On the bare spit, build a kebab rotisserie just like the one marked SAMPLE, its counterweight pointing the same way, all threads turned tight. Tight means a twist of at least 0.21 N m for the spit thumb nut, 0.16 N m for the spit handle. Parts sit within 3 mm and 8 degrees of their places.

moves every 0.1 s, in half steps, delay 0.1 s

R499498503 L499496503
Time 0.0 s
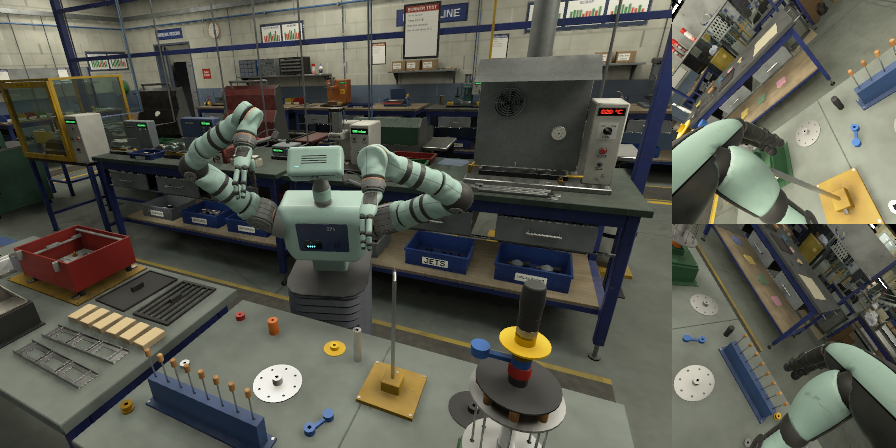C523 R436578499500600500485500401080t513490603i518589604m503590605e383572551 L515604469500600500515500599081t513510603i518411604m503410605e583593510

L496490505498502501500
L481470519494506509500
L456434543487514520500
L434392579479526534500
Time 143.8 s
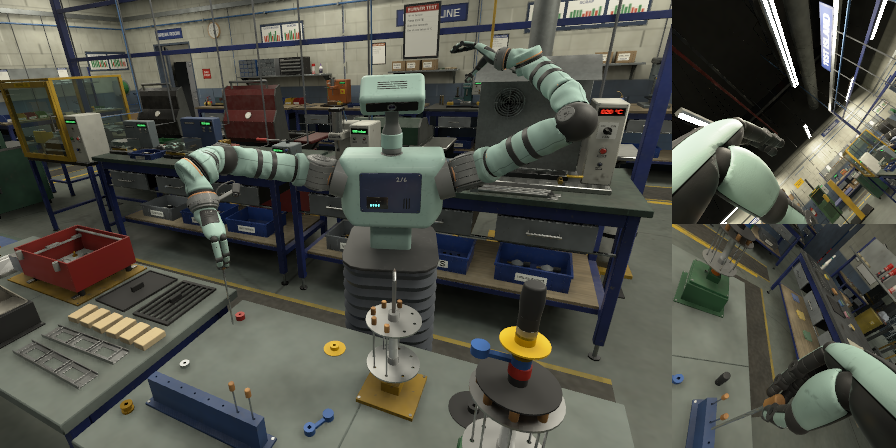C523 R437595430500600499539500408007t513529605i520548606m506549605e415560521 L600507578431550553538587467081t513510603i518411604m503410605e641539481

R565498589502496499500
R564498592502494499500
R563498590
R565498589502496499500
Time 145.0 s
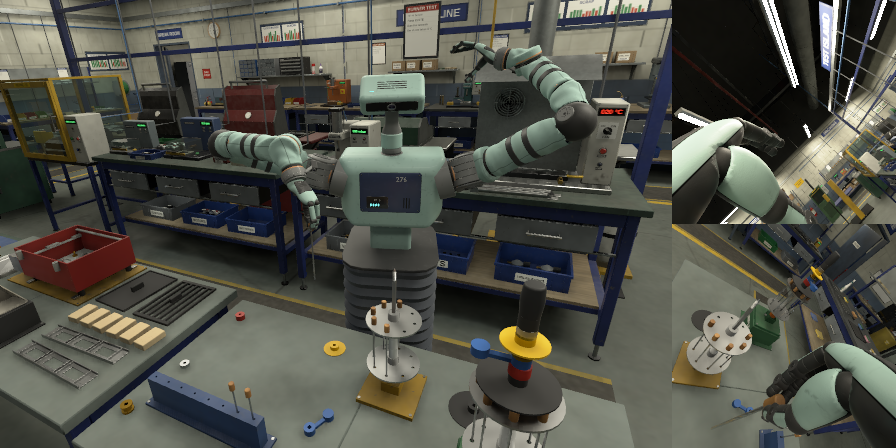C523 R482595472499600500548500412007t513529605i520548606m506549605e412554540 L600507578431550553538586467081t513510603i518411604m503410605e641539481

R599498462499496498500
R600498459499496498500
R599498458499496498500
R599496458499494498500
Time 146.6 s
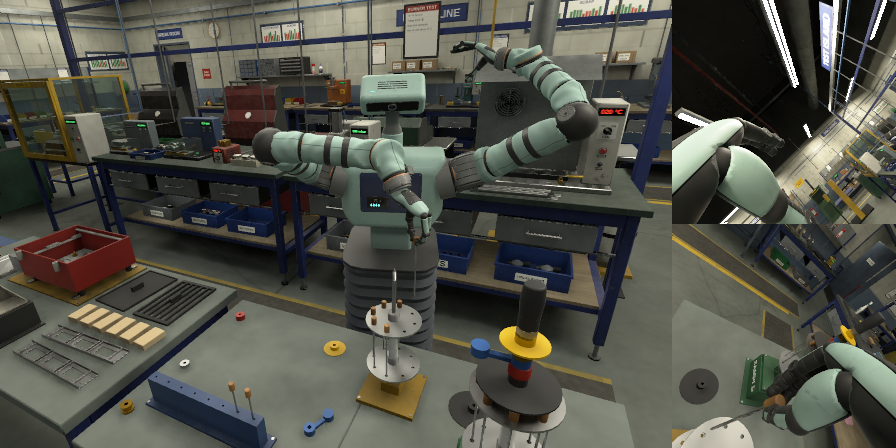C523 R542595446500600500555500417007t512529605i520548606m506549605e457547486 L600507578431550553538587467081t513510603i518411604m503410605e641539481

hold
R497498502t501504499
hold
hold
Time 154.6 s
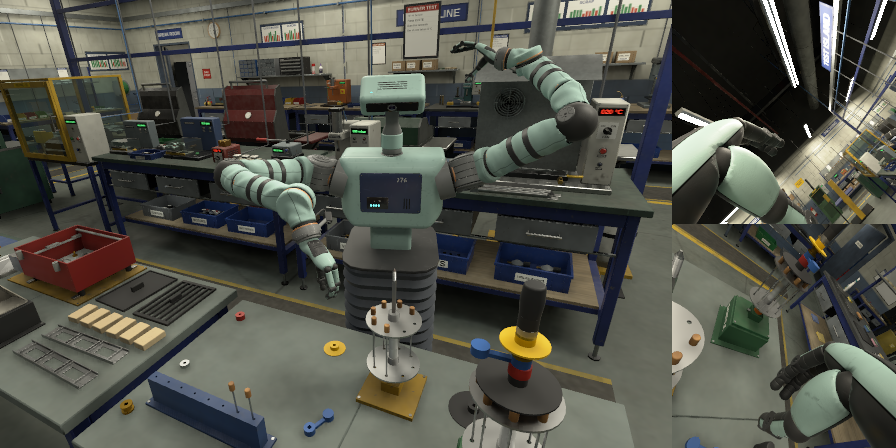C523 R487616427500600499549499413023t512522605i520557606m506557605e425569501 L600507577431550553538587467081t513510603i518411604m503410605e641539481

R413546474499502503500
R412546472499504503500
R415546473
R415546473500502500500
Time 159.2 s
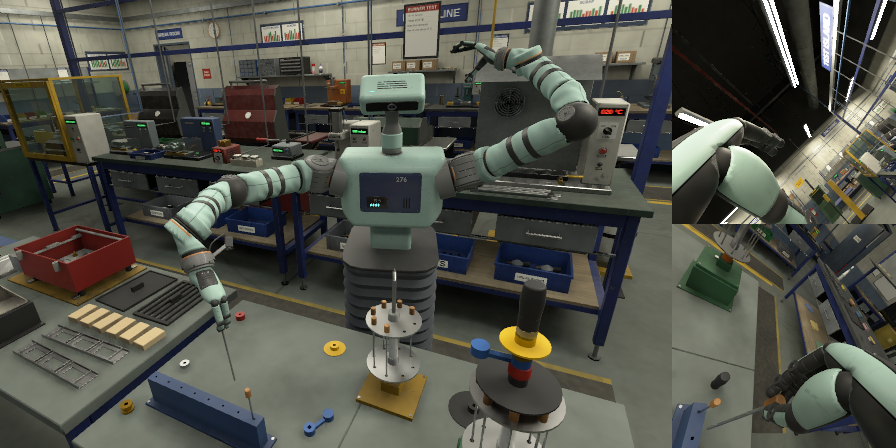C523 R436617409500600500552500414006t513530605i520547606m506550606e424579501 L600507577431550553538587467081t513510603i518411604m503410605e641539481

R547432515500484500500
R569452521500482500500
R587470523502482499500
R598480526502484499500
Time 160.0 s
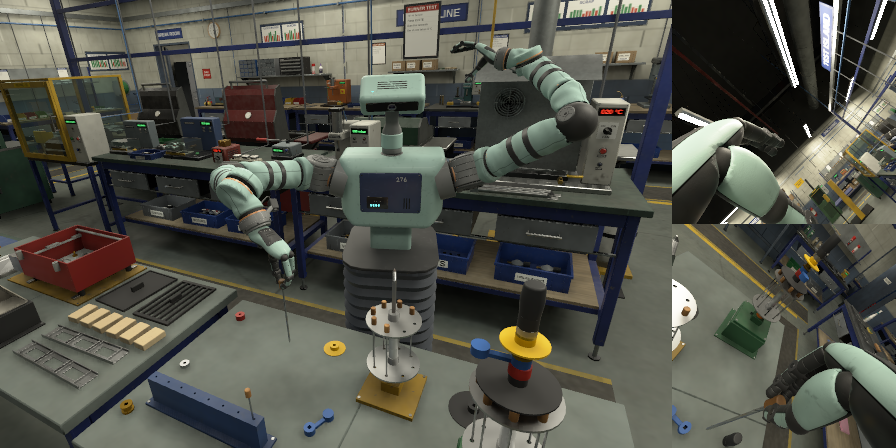C523 R471602418499600500571501430006t512529605i520547606m506550606e426569500 L600507577431550553538587467081t513510603i518411604m503410605e641539481

R604486527501484497500
R602486528502484499500
R603484530500482500500
R605484529499482498500e539484471
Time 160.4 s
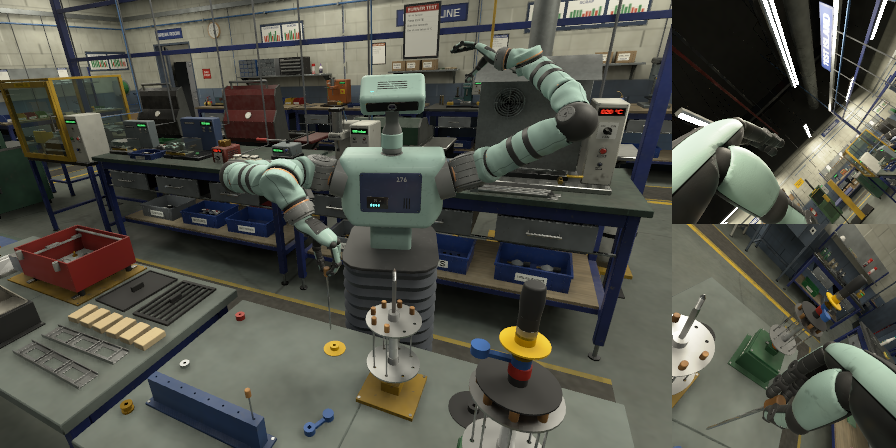C523 R493599424499600500580501440006t512529605i520547606m506550606e431567495 L600507577431550553538587467081t513510603i518411604m503410605e641539481

R605486529499484498500
R602486528500484500500
R598484529502484499500
R581486525501486497500
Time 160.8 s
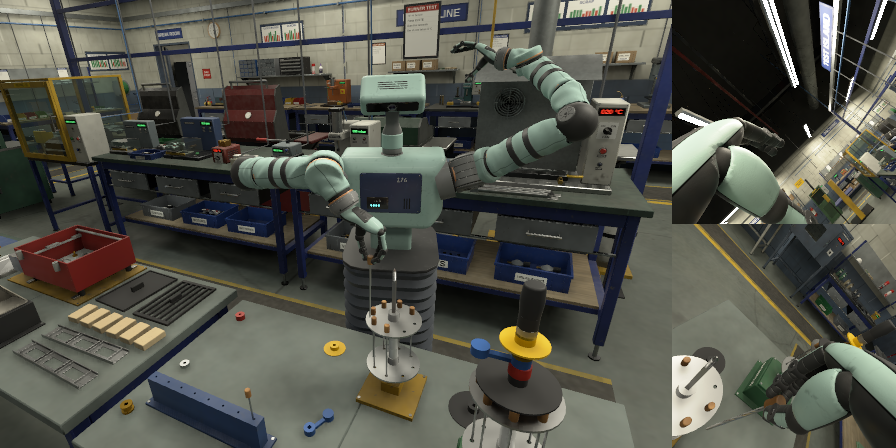C523 R517596430499600500587501451006t512529605i520547606m506550606e441563489 L600507577431550553538587467081t513510603i518411604m503410605e641539481

R560490517499490498500
R531494512
hold
R498496504
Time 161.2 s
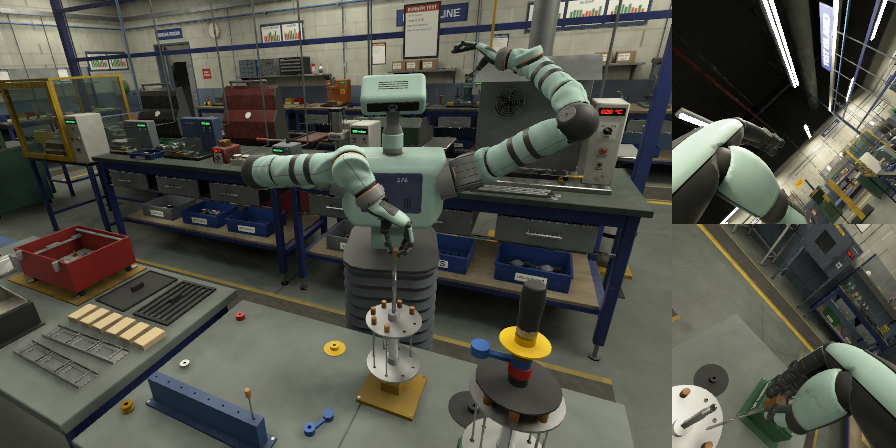C523 R528595433499600500590501456006t512529605i520547606m506550606e449562484 L601507577431550553538587467081t513510603i518411604m503410605e641539481

R497496502
R498498501t501504499m499497498
R506506499497500499500
R515514493496500500500
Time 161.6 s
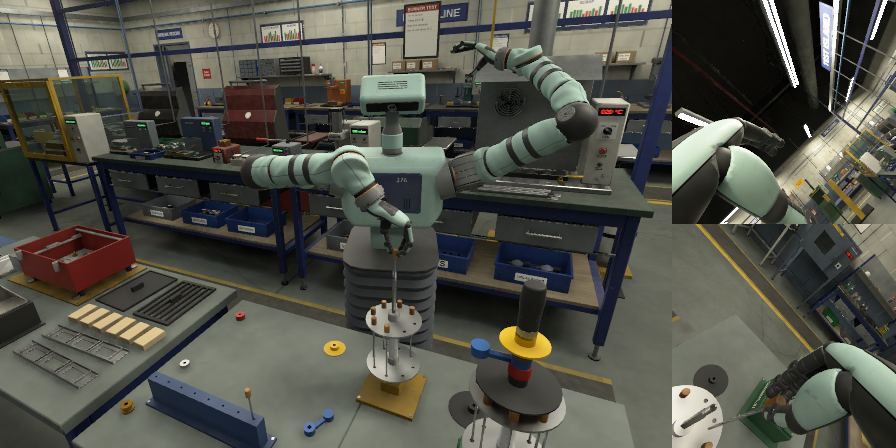C523 R528595432500600500590500456006t512529605i520547606m505550605e449562484 L600507577431550553538587467081t513510603i518411604m503410605e641539481

R520522490493500500500
R520526490492500498500
R513524494
R506522499497500499500
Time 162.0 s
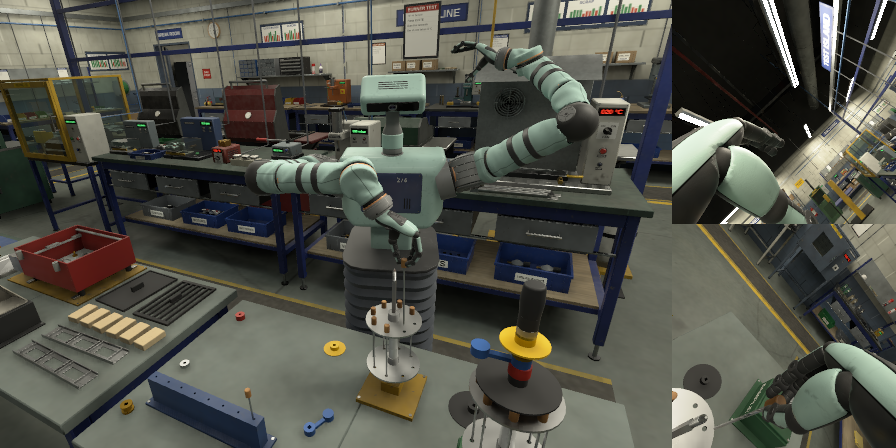C523 R532601430500600496590498456006t513529605i520547606m505550605e451565482 L601507577431550553538587467081t513510603i518411604m503410605e641539481

R501520502
R499518503
R499516503
R497510502
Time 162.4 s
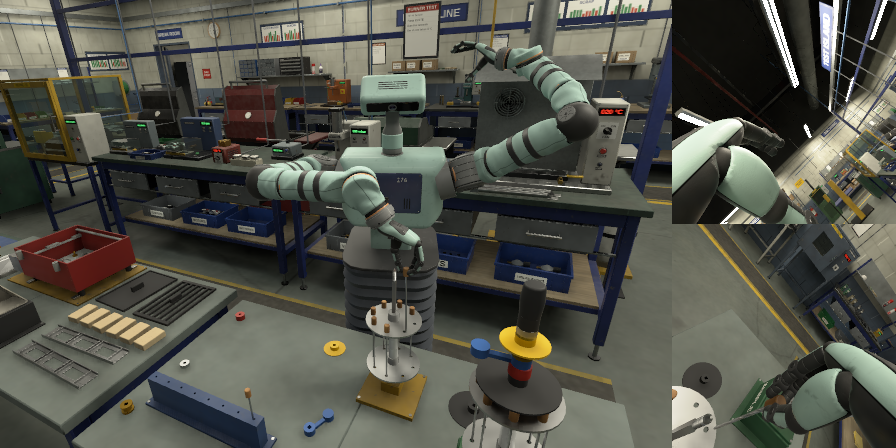C523 R533605429500600495590497456006t513529605i520547606m505550605e451568482 L600507577431550553538587467081t513510603i518411604m503410605e641539481

R497504502t500504499m500499500
hold
hold
R499516503
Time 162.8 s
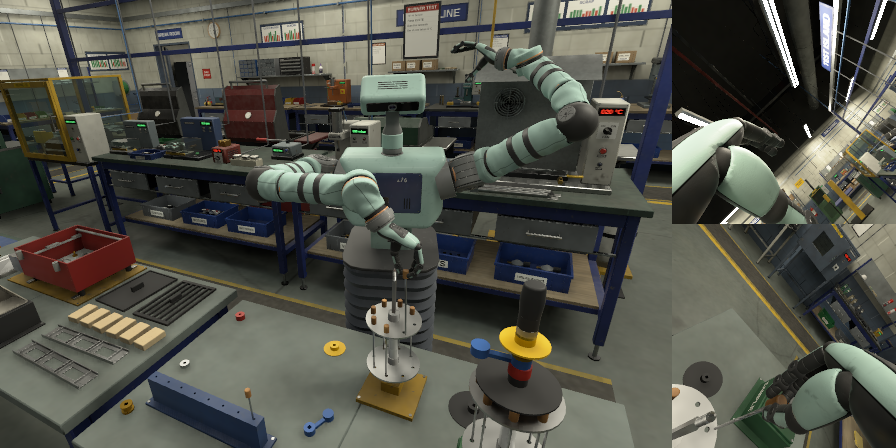C523 R533607429500600495590497456006t513530605i520547606m505550605e451569481 L601507578431550553538587467081t513510603i518411604m503410605e641539481

R499536503
R497552502
R497564502t500503499m500498499e500534496
R498570504e499532498
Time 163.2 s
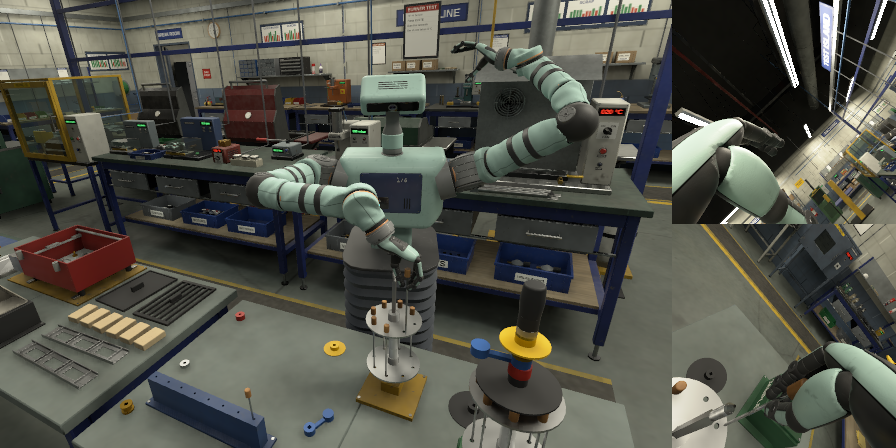C523 R533616429500600495590497456001t513533604i520545605m505549605e451573481 L601507577431550553538587467081t513510603i518411604m503410605e641539481

R499554503t500503501i500496500m500496501e501532497
R499524503t500498501e502520499
Rt500498500m500496500e500506500
R500498500t500503499m500499499
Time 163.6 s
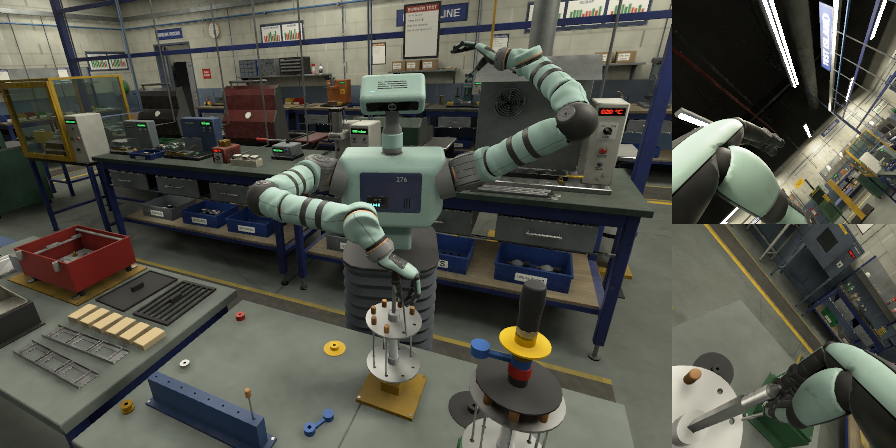C523 R533625430500600495590497456000t513532605i520542606m505545606e451579481 L600507578431550553538587467081t513510603i518411604m503410605e641539481

Rt500506499
hold
hold
R497500502i499498500m500499500
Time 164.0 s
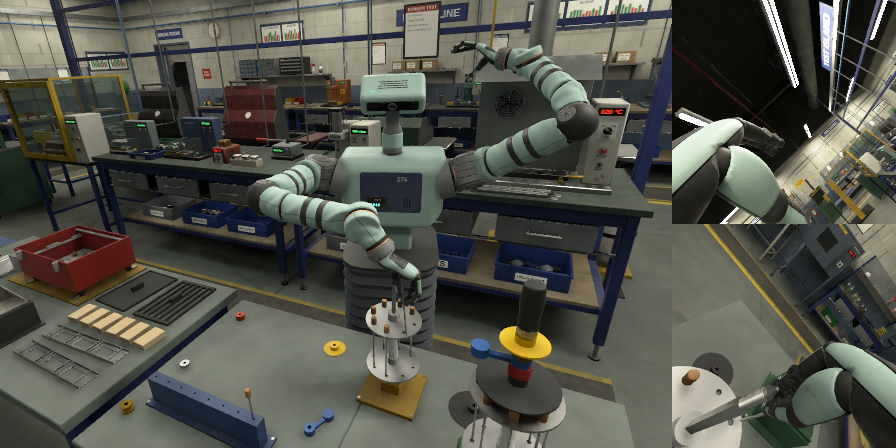C523 R533625429500600495590497456000t514534605i520542605m505545605e451578481 L600507577431550553538587467081t513510603i518411604m503410605e641539481

R497502502
R498506501
R498510501i500499500m501500500
Rt500499499i501507501m500504500
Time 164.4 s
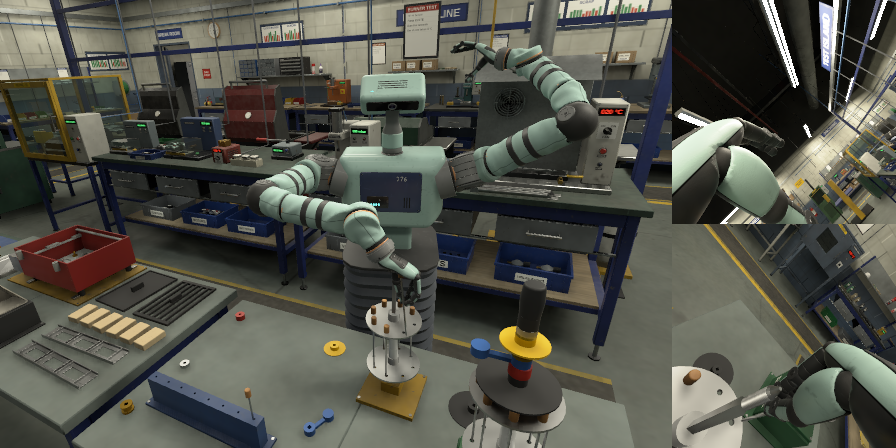C523 R533625430501600495590497456000t513534605i519541605m505544605e451578481 L600507578431550553538587467081t513510603i518411604m503410605e641539481

Rt500492500i501511501m500510501
Rt499488500i500510500m500512501
Rt499488500i500512500m500509500 L499498498
R497506499t499491499i500507499
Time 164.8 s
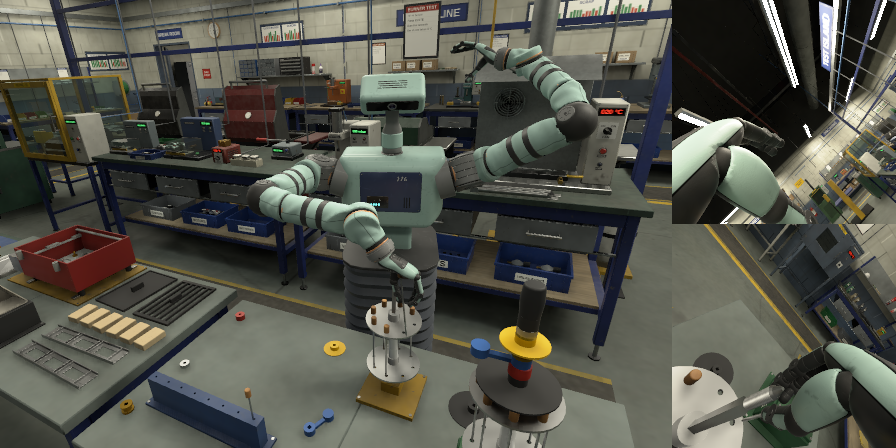C523 R533625430501600494590497456014t513526605i520551606m505555606e451579481 L600507578431550553538587467081t513510603i518411604m503410605e641539481

R497506499t500494500
Rt500496500
hold
Rt500500499
hold
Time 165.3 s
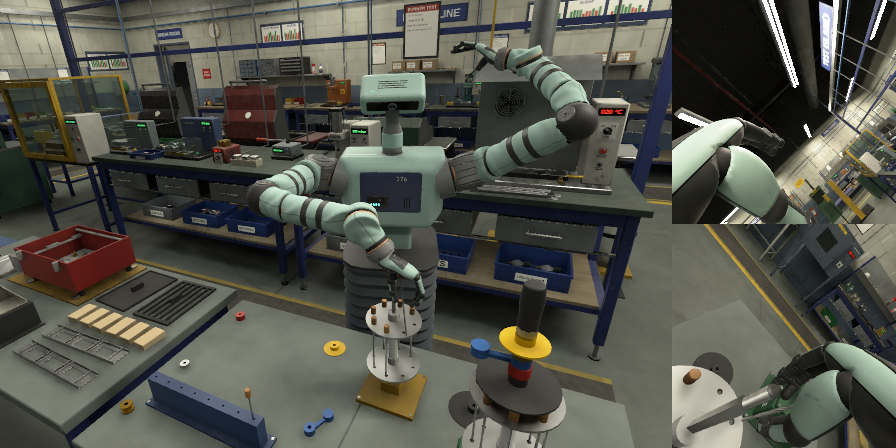C523 R533625430501600494590497456026t512518604i520557605m505557605e451579481 L600507578431550553538587467081t513510603i518411604m503410605e641539481

Rt500502500
R496506498498500504500
R493506497497502507500t500502500
R493504497495502508500t500502500
R493504497495502508500
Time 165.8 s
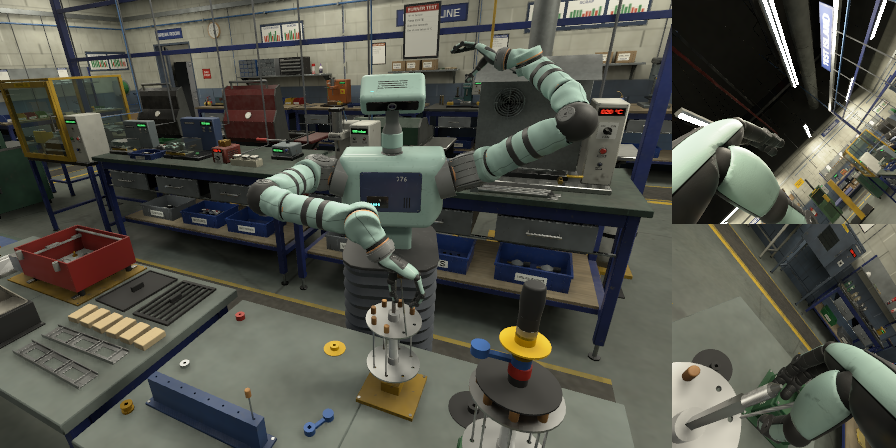C523 R533625429498600493589498455025t513520604i520557605m505557605e451578481 L600507578431550553538587467081t513510603i518411604m503410605e641539481

hold
Rt500501501
Rt500501501
hold
R497504502i500497500m500496500
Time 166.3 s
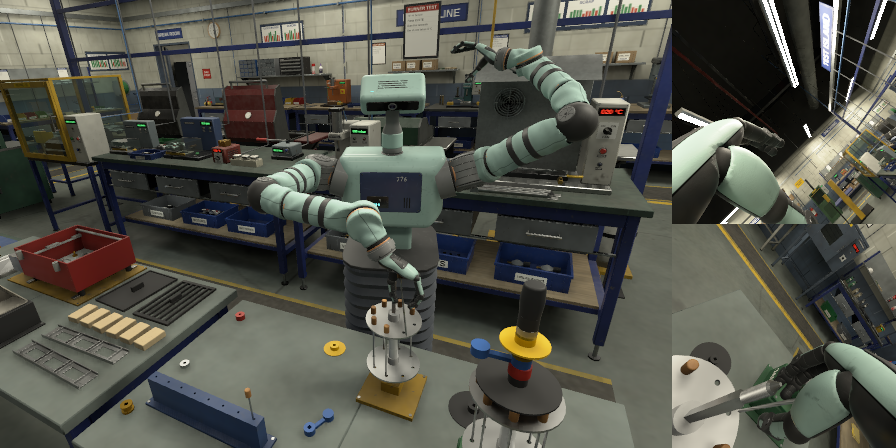C523 R532625429495599491589500455023t513521605i520557605m505557605e451577481 L600507578431550553538587467081t513510603i518411604m503410605e641539481

Rt500500499i500496500m500495500
hold
Ri500496500m500495500
Ri500496500m500495500
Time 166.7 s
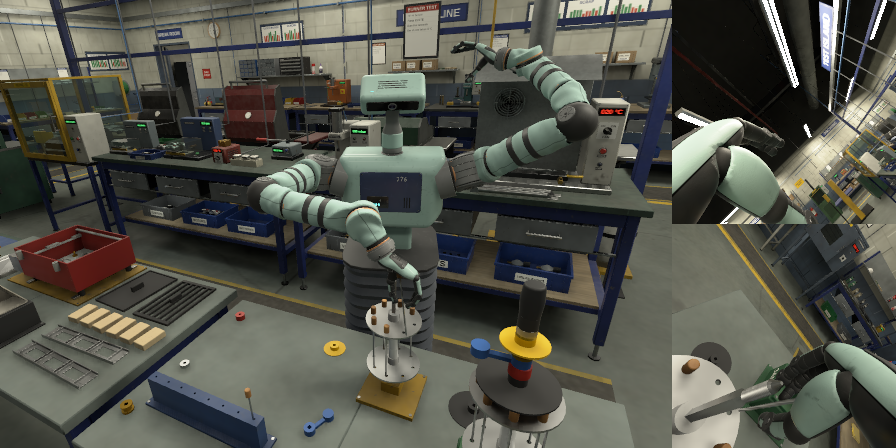C523 R532625429495599491589500455019t513522604i520553605m505553605e451577481 L600507578431550553538587467081t513510603i518411604m503410605e641539481

Rt500499500i500496500m500495500
Ri500496500m500495500
Ri500496500m500495500
Ri500495500m500495500
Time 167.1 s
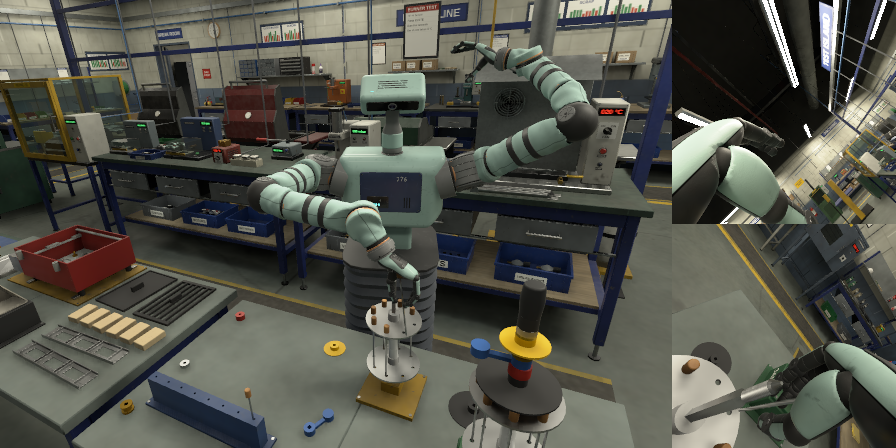C523 R532625429495599491589500455014t513521604i520548605m505546605e451577481 L600507578431550553538587467081t513510603i518411604m503410605e641539481

Ri500495500m500496500
Rt500501500m500499500
Rt500505500i499500500m500499499
Rt500508499i499500499m500498498
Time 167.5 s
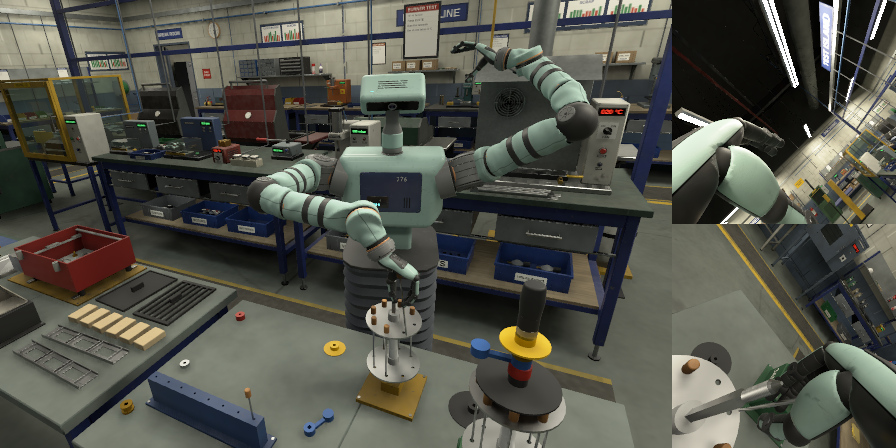C523 R532625429495599491589500455009t513521604i520543605m505543605e451577481 L600507578431550553538587467081t513510603i518411604m503410605e641539481

Ri499500499
Rt500506499i500497499m500496499
hold
R498504501
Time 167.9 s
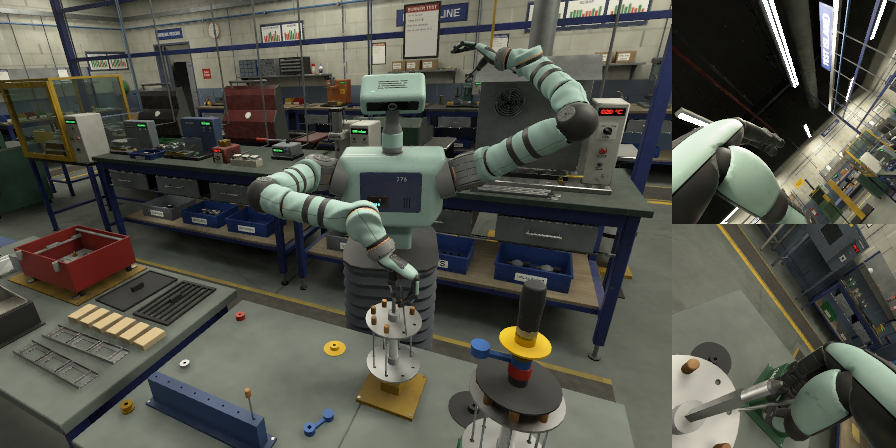C523 R532625429495599491589500455000t513528603i520542604m505540604e451577481 L600507578431550553538587467081t513510603i518411604m503410605e641539481

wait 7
Rt500502499
R498502501t500504499i499499500m499498499
R498500501t500504499
Rt500505499i499497499m499496498
Rt500505499i499496499
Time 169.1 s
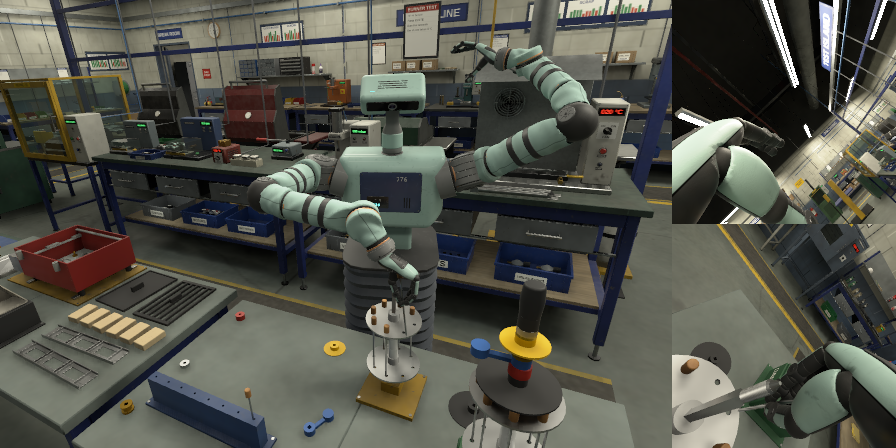C523 R532625429495599491589500455000t513531603i519541604m505538604e451577481 L600507577431550553538587467081t513510603i518411604m503410605e641539481

hold
R498500501
hold
R498500501i500498499
hold
Rt500503499m500500501
R498496501t500502499i500499500
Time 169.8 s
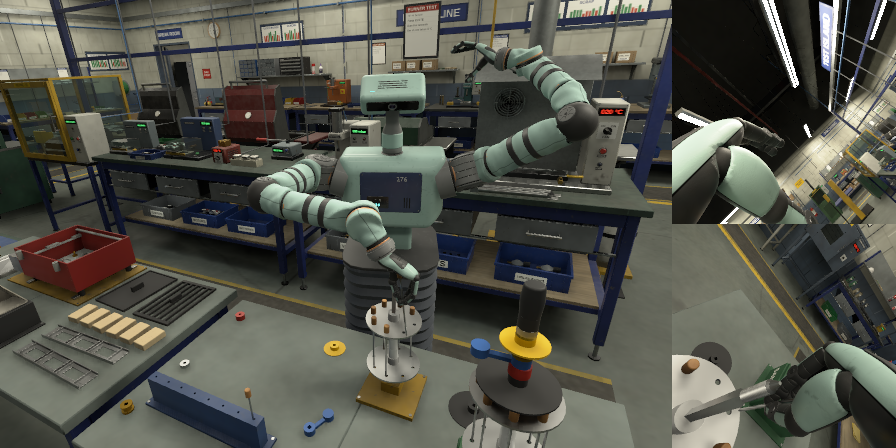C523 R532625429495599491589501455000t513532603i519538604m504535602e451576481 L600507578431550553538587467081t513510603i518411604m503410605e641539481

R498494501t500501500i499500500
R498490501i500501500m501501500
R499488503t499500500
R499488503
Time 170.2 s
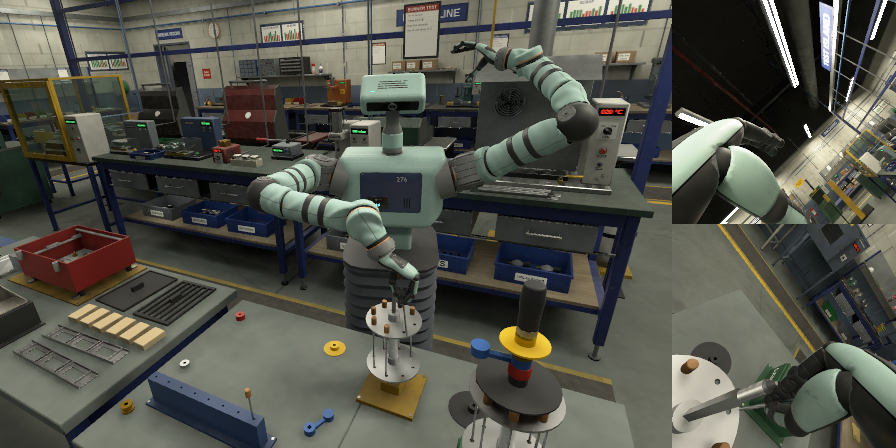C523 R532624428495599491589501455000t513532603i519538604m504536603e451576481 L601507577431550553538587467081t513510603i518411604m503410605e641539481

R498488504i500499500m500499500
Rt500499500i500499500
Rm500499500
R499496503
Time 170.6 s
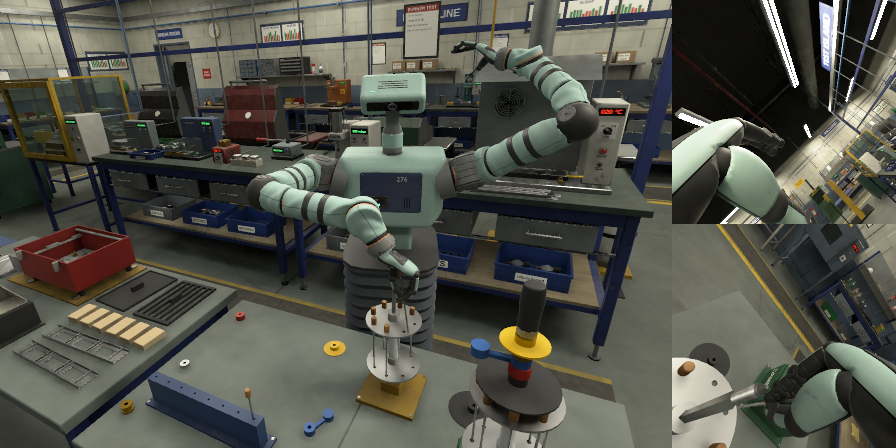C523 R532623428495599491589500455000t513531603i519540605m505537604e451575481 L601507577431550553538587467081t513510603i518411604m503410605e641539481

hold
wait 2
R497498502
R495498503
hold
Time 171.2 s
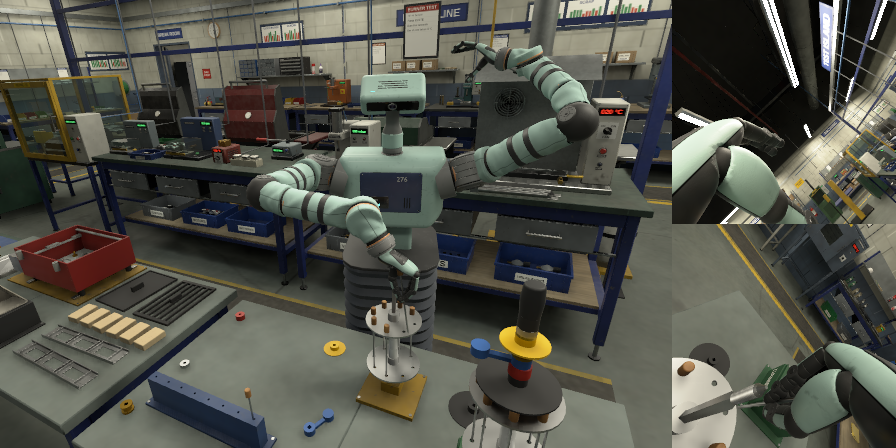C523 R532623428495599491589500455000t514530603i519539604m505536604e451575481 L601507577431550553538587467081t513510603i518411604m503410605e641539481

hold
hold
R499482503
R499464503
R499446503
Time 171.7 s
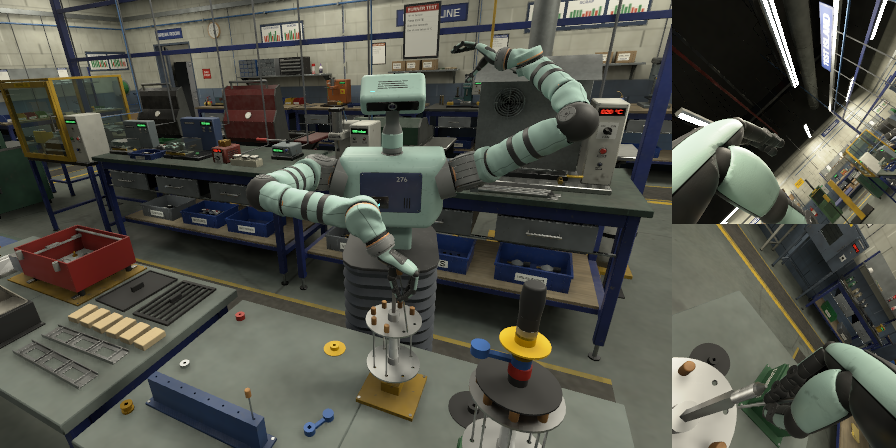C523 R532621429495599491589500455000t514530603i519539604m505536604e451574481 L601507577431550553538587467081t513510603i518411604m503410605e641539481

R498434504501502502500
R494424501501508502500
R486426500502514503500
R460460496502516503500
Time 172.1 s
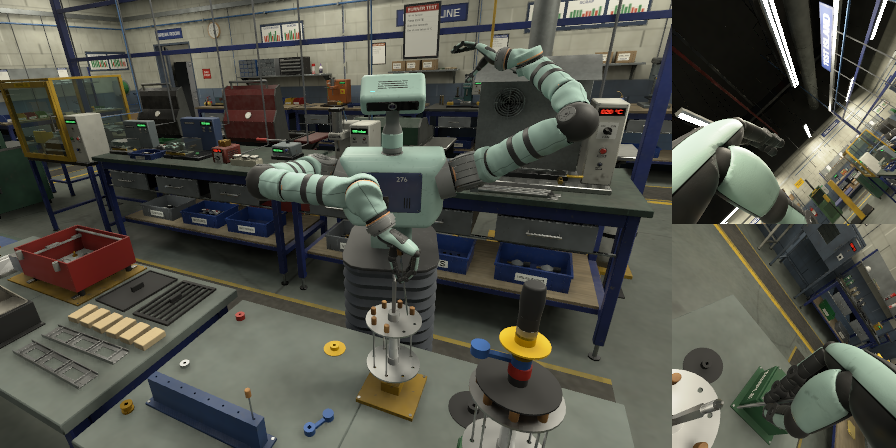C523 R531610429494599491588501453000t514530603i519539604m505536604e452566482 L601507577431550553538587467081t513510603i518411604m503410605e641539481

R432502493502518503500
R414530490504518502500
R408540489504518502500
R408544489504518502500
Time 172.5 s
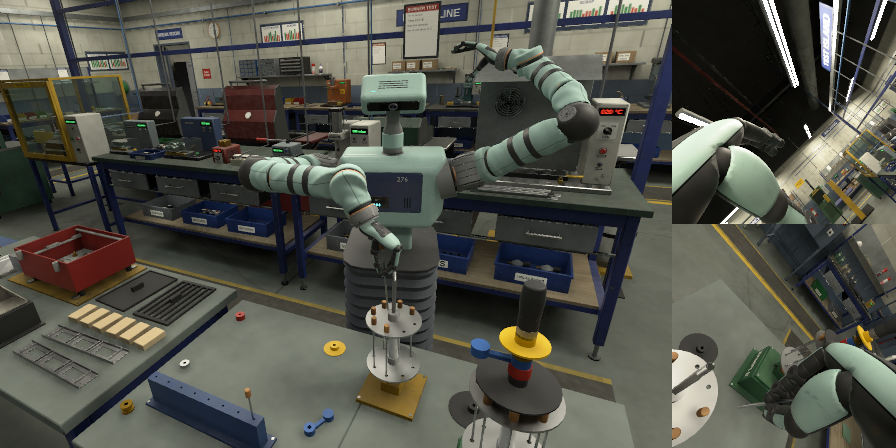C523 R518606427491599495581505441000t514530603i519539604m505536604e445564486 L601507577431550553538587467081t513510603i518411604m503410605e641539481

R408544489502516503500
R409544490502516503500
R411544489505518504500
R410544488505518504500e471516522
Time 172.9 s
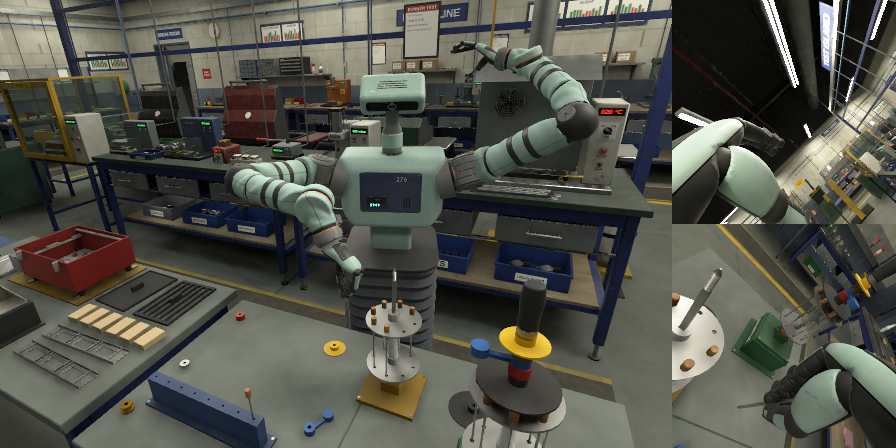C523 R498617423488599498572507431000t514530603i519539604m505536604e435570492 L600507577431550553538587467081t513510603i518411604m503410605e641539481

R410544488502518503500e471516525
R408544489502518503500t499501500e475522520
R408544489502518503500e478524518
R408544489502516503500e482524516
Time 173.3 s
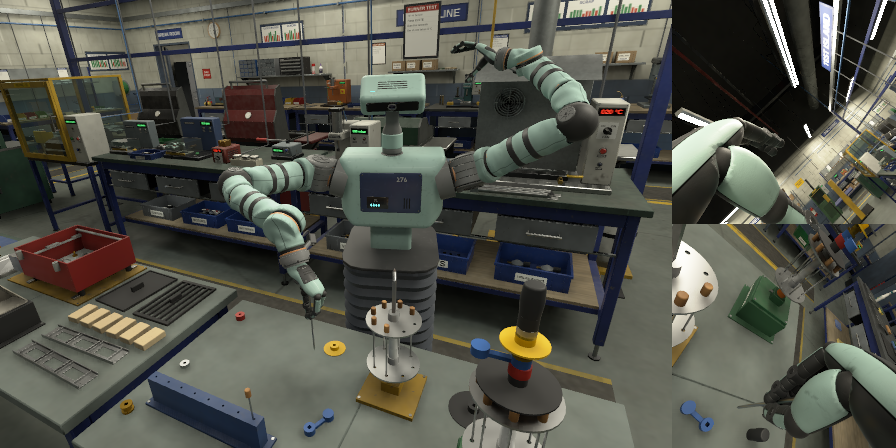C523 R478627420487599503562511422000t514530603i519539604m505536604e428574497 L600507577431550553538587467081t513510603i518411604m503410605e641539481

R410544488502516503500e487522513
R411544489505518504500t500502500
R408544489503518505500i500499500
R410544488502518503500m500499500
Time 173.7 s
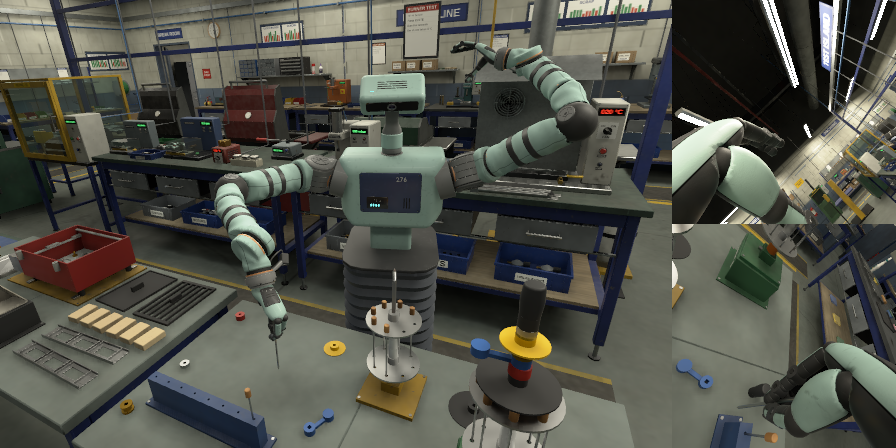C523 R458638417485599508551515415000t514530604i519539604m505536604e425579500 L600507577431550553538587467081t513510603i518411604m503410605e641539481

R410544488502518503500t499503499i499498499
R410544488502518503500i499497499
R413542488502516503500
R428534490502514503500
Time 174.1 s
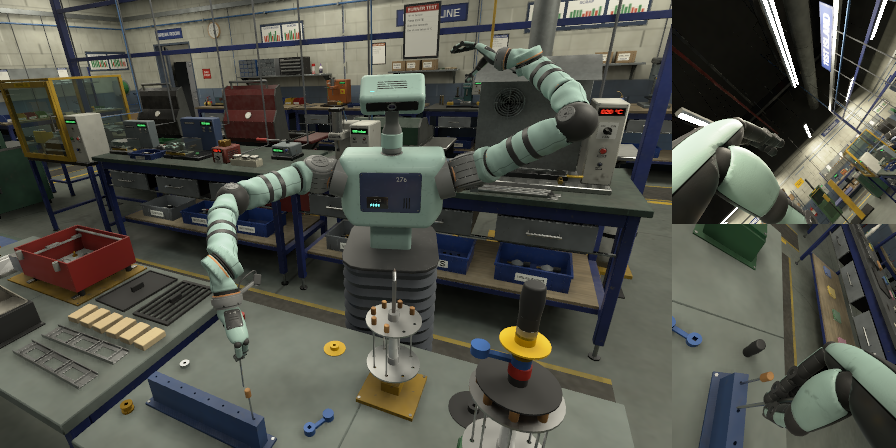C523 R438648414485598513539518410000t514531604i519539605m506536604e425586500 L600507577431550553538587467081t513510603i518411604m503410605e641539481

R449524494500512504500
R475510497499506503500
R493500500
Rt500502500
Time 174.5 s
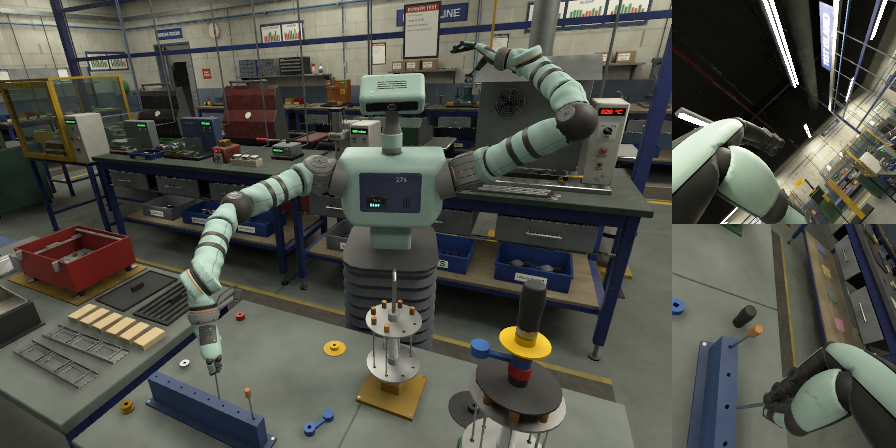C523 R425655413484598516531520407000t514531604i520539604m506536604e427591498 L600507577431550553538587467081t513510603i518411604m503410605e641539481

Ri500499500
hold
hold
R503496501i499498499
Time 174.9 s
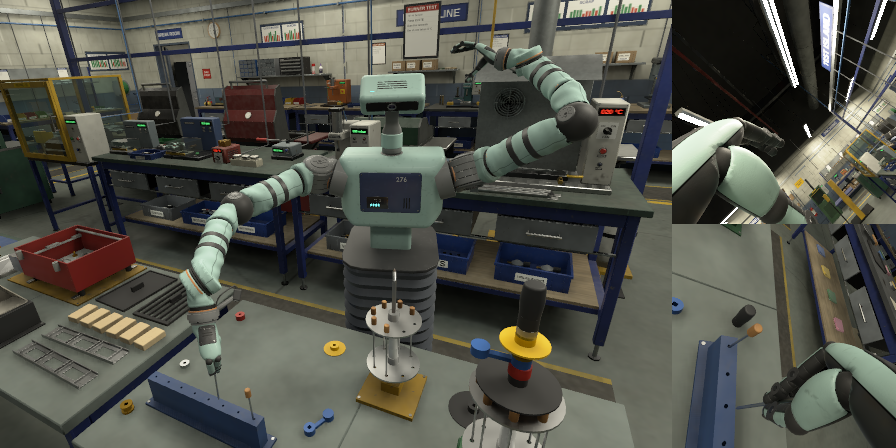C523 R425655413484598515531520407000t514530604i520539604m506536604e427591498 L600507577431550553538587467081t513510603i518411604m503410605e641539481

R504496500
hold
hold
hold
R500504507496500498500
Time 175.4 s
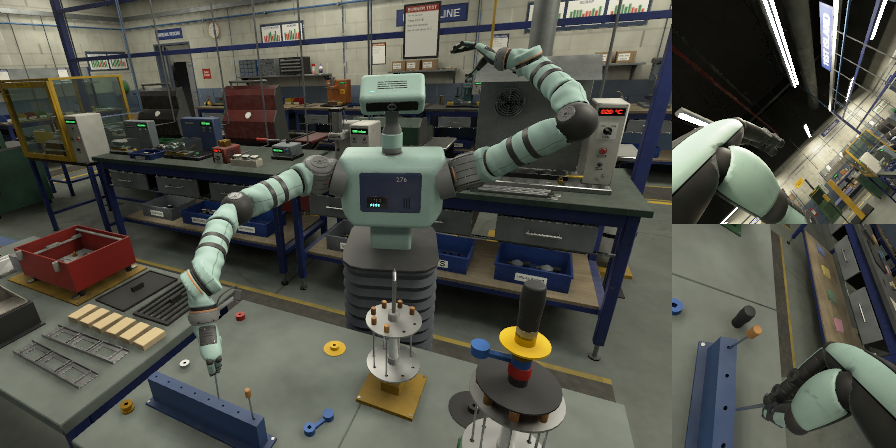C523 R426655412484598515531520407000t514530604i519537604m505536604e428591498 L600507577431550553538587467081t513510603i518411604m503410605e641539481

R500512512492500495500
R498516513492500495500
R500516512494500494500
R501510509
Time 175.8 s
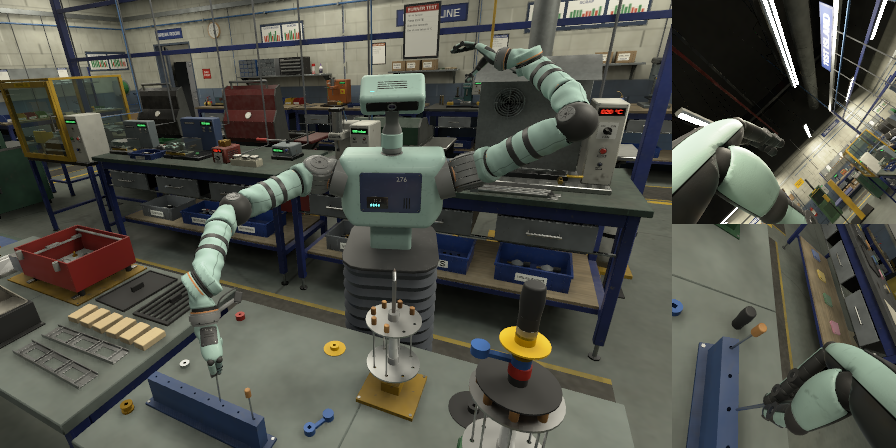C523 R426657413486598511531515406000t514530604i519537604m505536604e425592500 L600507577431550553538587467081t513510603i518411604m503410605e641539481

hold
hold
hold
R503500501
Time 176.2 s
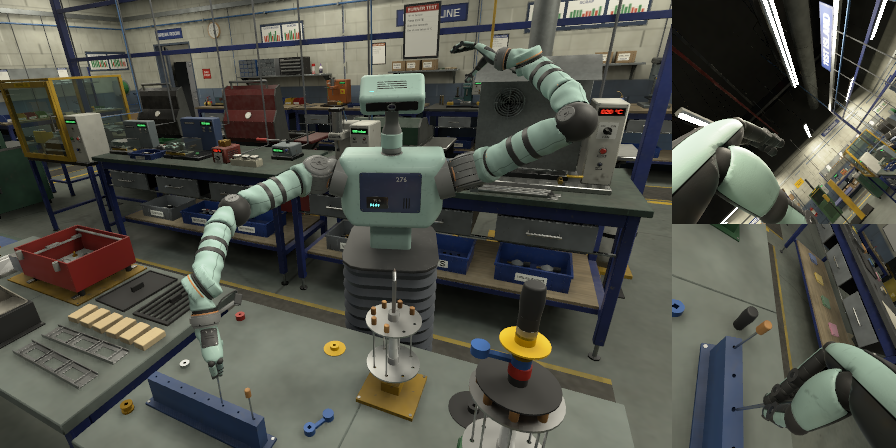C523 R426659414488599510532513406000t514530604i519537604m505536604e424593502 L600507577431550553538587467081t513510603i518411604m503410605e641539481

R503504501
R501508502
R499512503
R501514502
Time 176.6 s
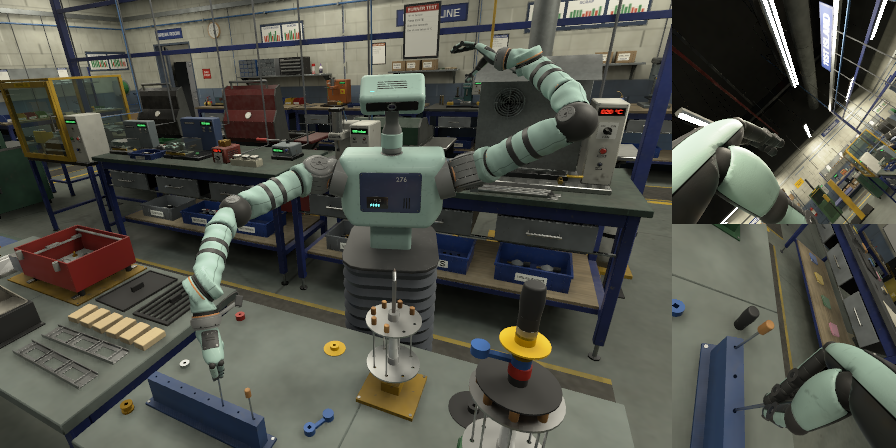C523 R426660414488599510532513406000t514530604i519537604m505536604e425594501 L600507577431550553538587467081t513510603i518411604m503410605e641539481

R501512502
hold
hold
hold
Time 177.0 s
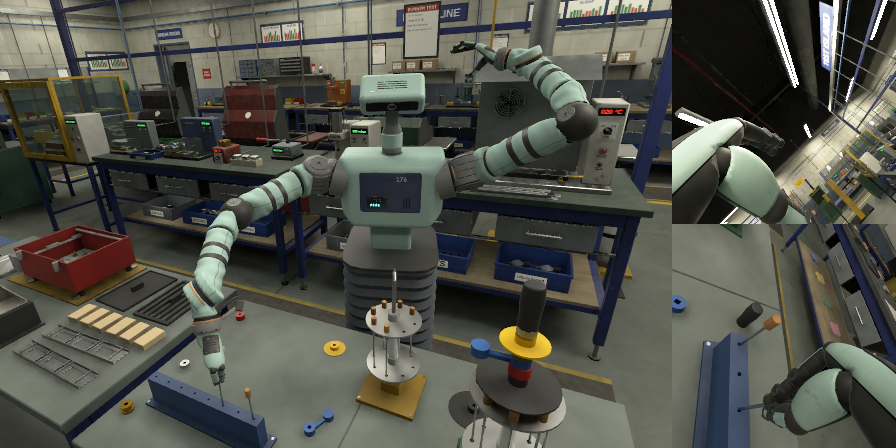C523 R426663414488599510532513406000t514530604i519538604m505536604e426596501 L600507577431550553538587467081t513510603i518411604m503410605e641539481

R501506502
R501518502
R499528503
R499534503e512518493
